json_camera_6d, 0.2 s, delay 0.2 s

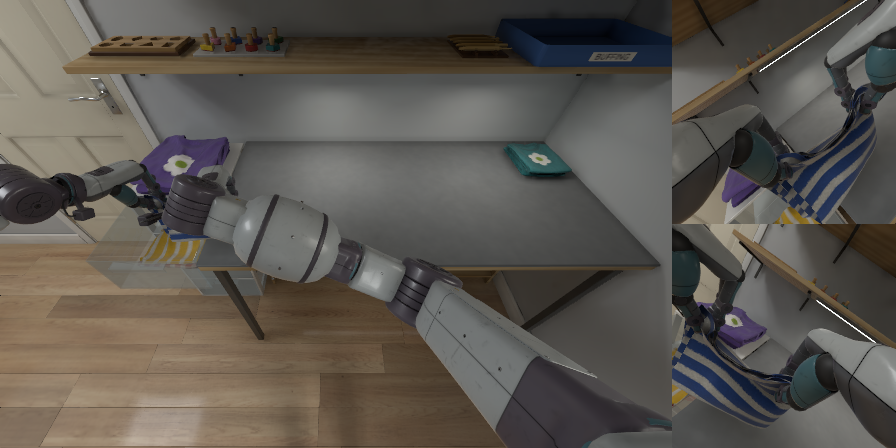R -288 -55 694, -5 37 93, -15 -92 36, 0, tips 21 45 154, 30 64 155, 4 66 155. L -469 -64 694, 11 39 91, -27 90 -35, 0, tips 21 -45 154, 30 -64 155, 3 -62 154. Base. Head 0 49. Camera 1492, 0 -66 -75
{"right": {"position": [-0.288, -0.055, 0.694], "rotation": [-0.988, 0.120, -0.098, -0.148, -0.922, 0.359], "gripper": 0.000, "thumb": [0.021, 0.045, 0.154], "index": [0.030, 0.064, 0.155], "middle": [0.004, 0.066, 0.155]}, "left": {"position": [-0.469, -0.064, 0.694], "rotation": [0.957, 0.208, -0.204, -0.270, 0.897, -0.350], "gripper": 0.000, "thumb": [0.021, -0.045, 0.154], "index": [0.030, -0.064, 0.155], "middle": [0.003, -0.062, 0.154]}, "base": [0.000, 0.000, 0.000], "head": [-0.001, 0.850]}

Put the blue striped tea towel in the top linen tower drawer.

{"right": {"position": [-0.288, -0.059, 0.697], "rotation": [-0.980, 0.148, -0.132, -0.189, -0.900, 0.394], "gripper": 0.000, "thumb": [0.027, 0.087, 0.134], "index": [0.028, 0.036, 0.142], "middle": [0.007, 0.053, 0.148]}, "left": {"position": [-0.472, -0.062, 0.692], "rotation": [0.969, 0.181, -0.170, -0.235, 0.890, -0.392], "gripper": 0.000, "thumb": [0.026, -0.087, 0.134], "index": [0.028, -0.036, 0.142], "middle": [0.007, -0.050, 0.147]}, "base": [0.000, 0.000, 0.000], "head": [0.000, 0.848]}
